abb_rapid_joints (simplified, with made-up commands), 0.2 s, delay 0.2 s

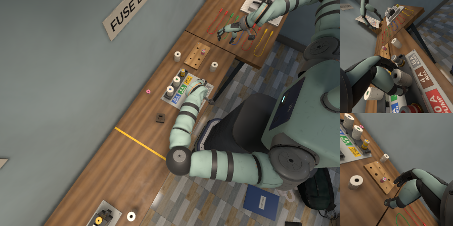R joints 43 96 -43 134 76 -63 73, 426 -299 151, 0 0 -100, 99 16 0, 47, tips 12 10 105, 18 69 106, 3 69 106. L joints 80 47 -82 111 86 -48 22, 420 3 72, 0 2 -100, -25 97 2, 47, tips 13 -10 104, 18 -69 105, 3 -69 105. Torso joints 251. Base. Camera 370 397 860, 14 -27 -95, -86 -51 2
T_ROB_R: MoveAbsJ [42.9,95.5,-42.7,133.6,76.3,-63.1,73.0], v10, fine, tool0;
T_ROB_R: g_MoveTo 46.8;
T_ROB_R: Set_thumb [12.2,9.8,104.7];
T_ROB_R: Set_index [17.9,69.0,105.8];
T_ROB_R: Set_middle [3.1,69.3,105.6];
T_ROB_L: MoveAbsJ [79.5,46.8,-82.4,110.6,85.6,-48.4,21.6], v10, fine, tool0;
T_ROB_L: g_MoveTo 46.7;
T_ROB_L: Set_thumb [12.6,-9.8,104.2];
T_ROB_L: Set_index [18.2,-69.2,104.9];
T_ROB_L: Set_middle [3.3,-69.0,104.9];
Set_torso [250.6];
Set_base [0.0,0.0,0.0];

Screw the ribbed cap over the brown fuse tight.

T_ROB_R: MoveAbsJ [42.9,95.6,-42.7,133.6,76.4,-63.1,72.9], v10, fine, tool0;
T_ROB_R: g_MoveTo 47.0;
T_ROB_R: Set_thumb [12.2,9.5,104.7];
T_ROB_R: Set_index [17.9,69.2,105.8];
T_ROB_R: Set_middle [3.2,69.3,105.6];
T_ROB_L: MoveAbsJ [74.4,39.2,-78.1,120.0,62.6,-89.0,102.4], v200, fine, tool0;
T_ROB_L: g_MoveTo 46.9;
T_ROB_L: Set_thumb [12.7,-8.9,104.2];
T_ROB_L: Set_index [18.1,-68.1,105.0];
T_ROB_L: Set_middle [3.8,-69.8,105.3];
